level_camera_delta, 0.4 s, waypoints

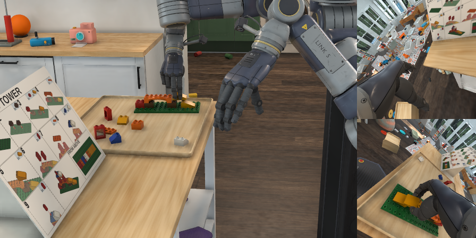R -21 559 1713, 1 100 0, -11 0 -99, 25, tips 15 27 124, 24 67 125, 7 68 125, -10 42 56, -22 42 51. L 114 385 1020, 0 100 0, 78 1 62, 96, tips 15 12 123, 21 -106 124, 4 -106 125, -13 -107 122, -28 -104 102. Base. Camera 617, -1 36 93, 100 4 0

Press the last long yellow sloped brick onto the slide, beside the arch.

R495507498500502500485t504536484i498480493m499482492r500500500l500500500 L500500500
